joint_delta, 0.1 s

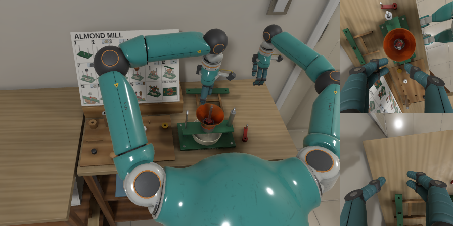R joints 115 62 -78 63 98 -93 -150, 644 -292 97, 0 0 -100, -100 7 0, 46, tips 0 -32 146, 12 31 147, -12 30 147. L joints 147 50 -84 102 -59 89 -120, 421 7 233, 3 -1 -100, -92 39 -4, 34, tips 0 26 146, 12 -25 147, -12 -25 147. Torso joints 368. Base. Camera -191 207 890, 63 -8 -77, -9 -100 2

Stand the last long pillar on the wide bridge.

R500500500500500500500501t500499500i500501500m500500500 L492583492537500518499501i500499500m500500500 B500500500
